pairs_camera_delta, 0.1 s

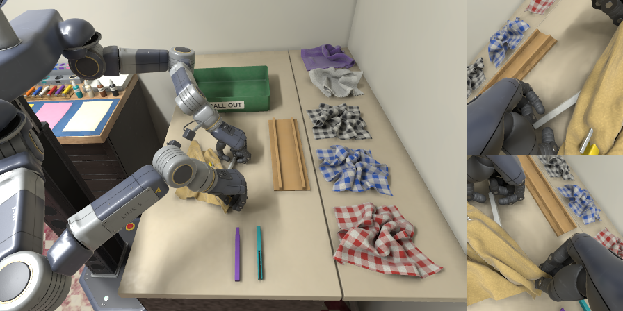R -11 116 755, 7 71 70, 87 -39 31, 0, tips 15 40 125, 22 51 126, 5 46 125, -13 47 122, -28 49 110. L 2 21 906, 7 72 69, -96 -15 25, 11, tips 17 -28 107, 17 -66 108, 6 -43 74, -10 -40 66, -21 -39 60. Base. Camera 641, -7 -72 -70

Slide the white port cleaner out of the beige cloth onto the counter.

R: position x=+0 y=+0 z=+0 thumb thumb_x=+5 thumb_y=+40 thumb_z=-23 index index_x=-4 index_y=-25 index_z=-12 middle middle_x=+1 middle_y=-10 middle_z=-6 ring ring_x=+0 ring_y=+0 ring_z=+0 little little_x=+0 little_y=+1 little_z=+0 | L: position x=+0 y=+0 z=+1 rotation rx=+0.0 ry=-0.1 rz=+0.0 grip=-7 thumb thumb_x=+0 thumb_y=-5 thumb_z=+0 index index_x=+0 index_y=+4 index_z=+1 middle middle_x=+0 middle_y=+0 middle_z=+0 ring ring_x=+0 ring_y=+0 ring_z=+0 little little_x=+0 little_y=+0 little_z=+0
